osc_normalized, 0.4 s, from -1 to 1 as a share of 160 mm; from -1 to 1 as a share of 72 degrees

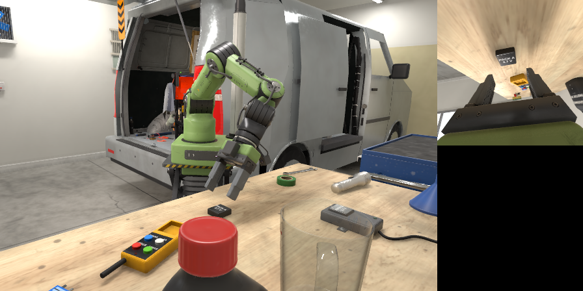R 529 109 966, 43 -42 -80, 70 71 0, 69. Camera 1207 125 1219, -98 -4 -21, -4 100 2

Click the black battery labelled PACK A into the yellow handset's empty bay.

[0.000, -0.011, -0.033, 0.000, 0.000, 0.000, -0.46]
